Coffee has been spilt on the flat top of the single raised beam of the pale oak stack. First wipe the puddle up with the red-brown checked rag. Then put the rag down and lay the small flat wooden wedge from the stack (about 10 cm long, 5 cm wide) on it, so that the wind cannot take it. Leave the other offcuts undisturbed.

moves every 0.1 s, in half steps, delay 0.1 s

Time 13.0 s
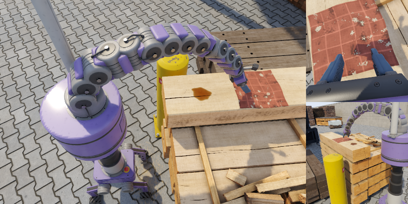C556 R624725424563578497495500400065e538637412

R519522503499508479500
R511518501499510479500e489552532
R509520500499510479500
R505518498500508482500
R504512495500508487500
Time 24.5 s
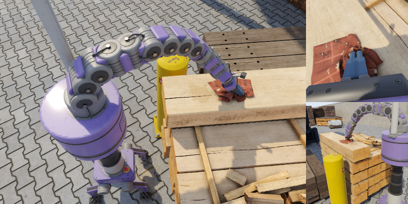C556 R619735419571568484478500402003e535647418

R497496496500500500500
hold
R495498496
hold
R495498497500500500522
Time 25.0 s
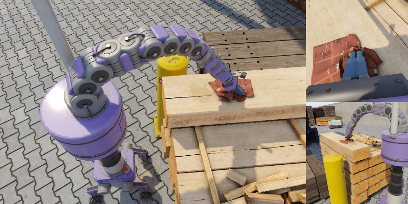C556 R619735419571568484478500402003e535647418

hold
hold
hold
hold
hold
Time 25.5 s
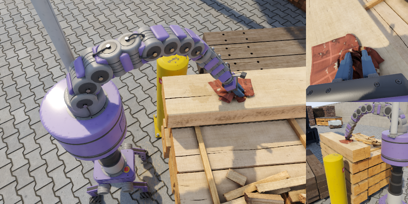C556 R619735419571568484478500402025e535647418

R495488496500500500540
R488468497500500500540
R481446489500500500537
R477432475500502500500
R476434453500506500500
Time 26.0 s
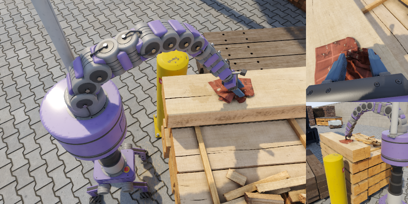C556 R616725417571568484478500402061e532636417

R477456424502508501500
R481476402502510501500
R482492391501512503500
R483500389501514503500
R483500389501514503500
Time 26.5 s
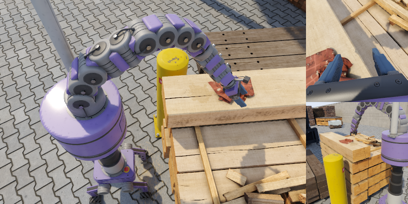C556 R611719396569569478470500405071e531628406

R481500388501512503500
R481502388501512503500
R483506389500512500500
R482516391500512500500
R480526395501512503500
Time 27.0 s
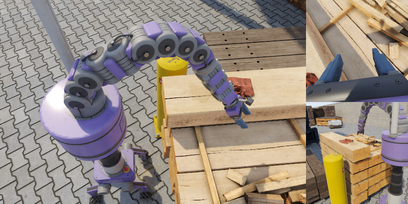C556 R607722364565570470458500409071e533628386

R481534397501510503500e516528426
R481544402502510501500e516536426
R482554409500508500500e514548431
R483562416500506500500
R488568414498508499500
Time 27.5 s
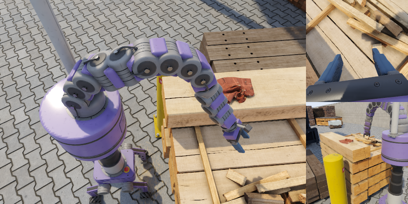C556 R603735342561572467452501412071e535635371

R489572423500506500500
R485584439500504500500
R486584446500502500500
R486580455500502500500
R491562464
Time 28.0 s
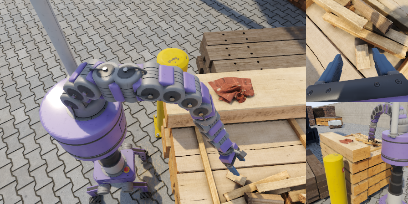C556 R600758321559572463447500415071e537659351

R491542478500502500500
R495520488
hold
hold
hold
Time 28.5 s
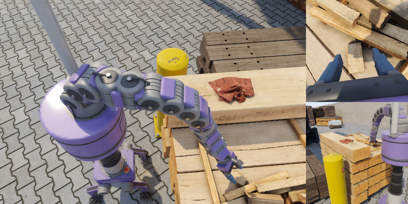C556 R599765317559572463446500416071e536665347

hold
hold
hold
R497498505
R498498508
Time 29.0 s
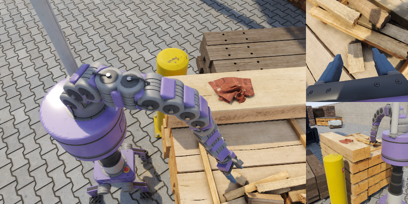C556 R599765317559572463446500416071e536665347

R499496506
hold
hold
R509514500500502500497
R521532499
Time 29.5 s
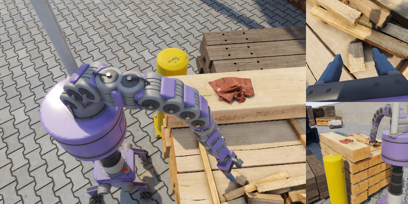C556 R600765318559572462446500416070e536665348

R521540499500502500500
R514536498500502500500
R507532499
R502530501
R504522497501500498500
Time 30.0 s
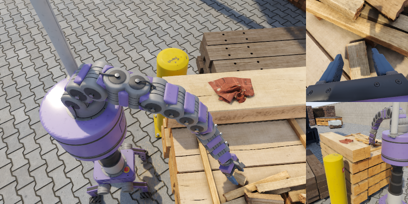C556 R604776317558572462445500417068e538677349

R501518498
R497510501
hold
R497496501
R496496500500500500460
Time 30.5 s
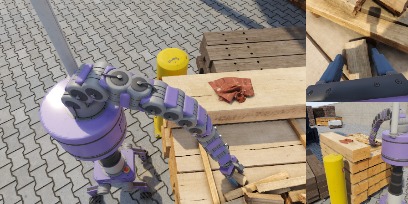C556 R605779317558572462445500417068e538683349

R497496501500500500460
R497496501500500500460
R497496501500500500460
R497496501498500499490
R496496503498500499490
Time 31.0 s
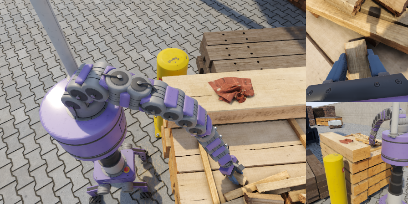C556 R605779317558572462445500417049e538682349

R496496503500500500490
hold
hold
hold
hold
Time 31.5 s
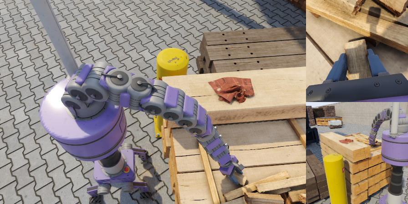C556 R605779317558572462445500417049e538683349

R494474504
R489448508
R485422513
R488402521
R488398534
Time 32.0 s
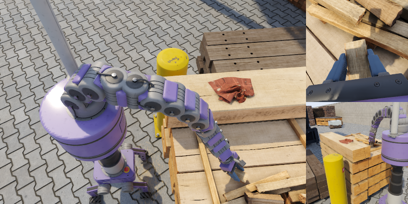C556 R603767319558572462445500417049e538672349

R494398548
R500404560500498500500
R502410568
R505410572500498500500
R505414576499496502500
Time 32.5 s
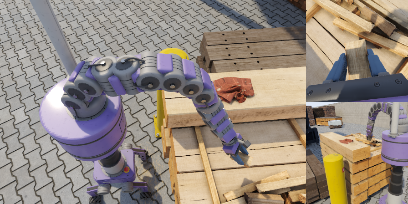C556 R604740335559571463446501416049e537642365

R503418580499496502500
R503424584502496501500
R504430591500494500500
R504440596500492500500
R505450600500492500500
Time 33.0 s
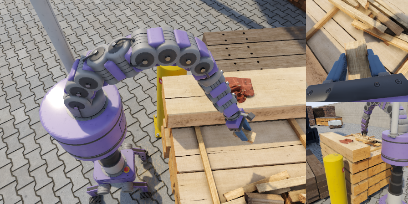C556 R605723355560572465450500413049e535628378

R503460604500490500500
R501472607500488500500
R501482607500488500500
R501490607500488500500
R500496609501488498500
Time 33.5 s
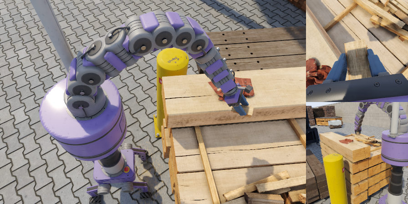C556 R607715387563572472460499408049e531621401

R500498609501486498500
R500498609500486500500
R499502606502486501500
R498506604501486498500
R501514589501488498500
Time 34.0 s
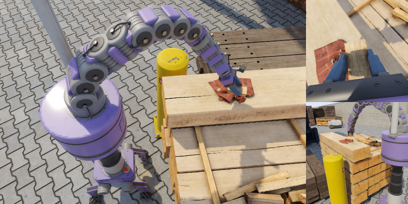C556 R607716414566572479470500405049e528623415

R501526572500492500500
R498542546500494500500
R498548526501496498500
R499540511
R497528501
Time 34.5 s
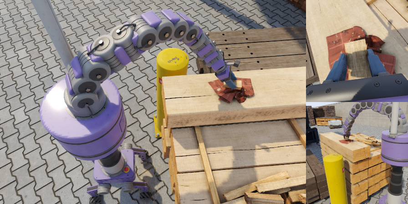C556 R608727430568572483476500403049e528635426

R495516496
hold
hold
hold
hold
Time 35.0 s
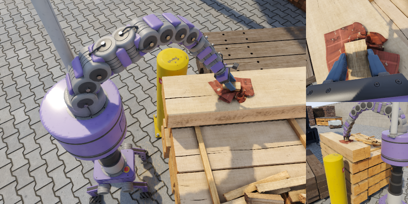C556 R607729429568572483476500403049e528637426

hold
R496496494
hold
R496496494
hold
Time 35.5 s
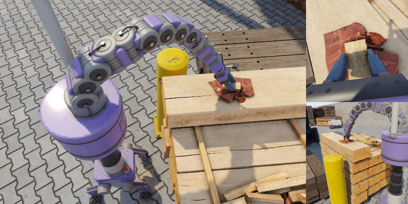C556 R607729429568572483476500403049e528637426

hold
hold
R497500496
R497504496
R496508498
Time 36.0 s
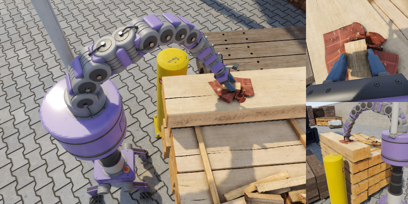C556 R607730429568572483476500403049e528637426

R496508498
R497508496
R497506496
R499508497
R499508497
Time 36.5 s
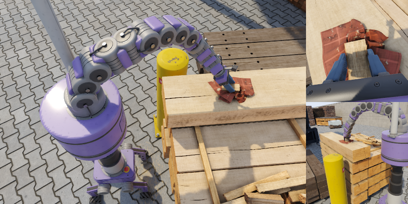C556 R607733429568572483476500403049e529640426

R497496496
hold
hold
hold
hold
